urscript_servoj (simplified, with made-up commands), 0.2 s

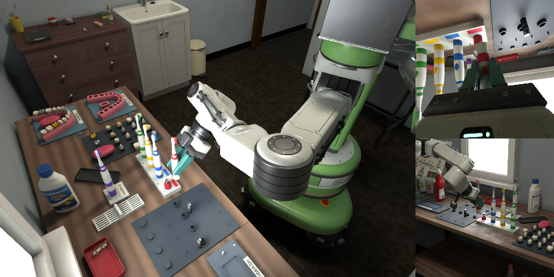R joints -3 96 97 131 -46 -94 -107, 646 -322 107, 65 -27 -71, 38 92 0, 25. Torso joints 211. Camera 1027 38 711, -61 -39 -68, -55 84 1
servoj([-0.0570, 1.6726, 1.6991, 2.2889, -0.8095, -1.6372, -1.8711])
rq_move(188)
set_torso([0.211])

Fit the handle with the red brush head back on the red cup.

servoj([-0.0172, 1.6642, 1.6899, 2.2672, -0.8217, -1.6732, -1.8925])
rq_move(254)
set_torso([0.210])
